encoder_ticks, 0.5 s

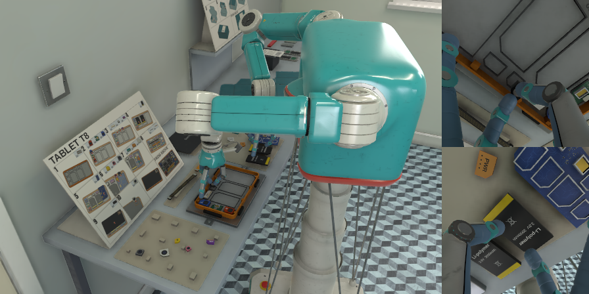R joints 68 54 -107 137 51 -68 -63, 235 -213 46, 0 0 -100, -98 18 0, 34, tips 0 -24 123, 96 0 109, 0 23 123, -97 0 108. L joints 89 17 -108 91 -93 57 -103, 372 22 43, 0 3 -100, -96 28 1, 3, tips 0 10 122, 76 0 122, 0 -7 122, -76 0 122. Torso joints 514. Base. Camera 195 958 837, 13 -81 -57, -99 -15 -1
2826,2663,834,3612,2625,1278,1332,34,0,-24,123,96,0,109,0,23,123,-97,0,108,3061,2238,821,3088,991,2696,871,3,0,10,122,76,0,122,0,-7,122,-76,0,122,514,0,0,2048

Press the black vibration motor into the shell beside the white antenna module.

2826,2663,834,3612,2625,1278,1332,34,0,-24,123,96,0,109,0,24,123,-97,0,108,3051,2227,818,3072,987,2692,874,0,0,3,118,76,0,122,0,3,116,-76,0,122,514,0,0,2048
